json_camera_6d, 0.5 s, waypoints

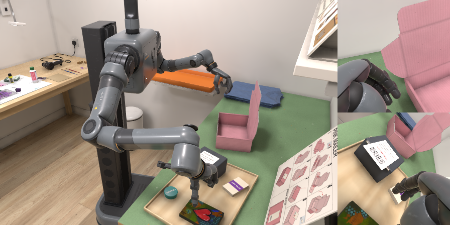R 115 255 831, 14 90 41, 54 -42 73, 96, tips 17 -13 122, 29 106 123, 6 107 125, -13 40 67. L 296 -116 1391, -1 100 7, -97 -3 23, 26, tips 17 -25 124, 25 -68 125, 6 -68 125, -13 -40 67. Base. Camera 741, 1 -87 -49
{"right": {"position": [0.115, 0.255, 0.831], "rotation": [-0.829, -0.119, 0.546, 0.541, -0.421, 0.728], "gripper": 0.096, "thumb": [0.017, -0.013, 0.122], "index": [0.029, 0.106, 0.123], "middle": [0.006, 0.107, 0.125], "ring": [-0.013, 0.040, 0.067]}, "left": {"position": [0.296, -0.116, 1.391], "rotation": [-0.235, 0.063, -0.970, -0.972, -0.025, 0.234], "gripper": 0.026, "thumb": [0.017, -0.025, 0.124], "index": [0.025, -0.068, 0.125], "middle": [0.006, -0.068, 0.125], "ring": [-0.013, -0.040, 0.067]}, "base": [0.000, 0.000, 0.000]}

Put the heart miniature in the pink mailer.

{"right": {"position": [0.100, 0.270, 0.804], "rotation": [-0.810, -0.126, 0.572, 0.569, -0.404, 0.717], "gripper": 0.096, "thumb": [0.017, -0.013, 0.122], "index": [0.029, 0.106, 0.123], "middle": [0.006, 0.107, 0.125], "ring": [-0.013, 0.040, 0.067]}, "left": {"position": [0.296, -0.116, 1.391], "rotation": [-0.237, 0.066, -0.969, -0.971, -0.027, 0.236], "gripper": 0.026, "thumb": [0.017, -0.025, 0.124], "index": [0.025, -0.068, 0.125], "middle": [0.006, -0.068, 0.125], "ring": [-0.013, -0.040, 0.067]}, "base": [0.000, 0.000, 0.001]}
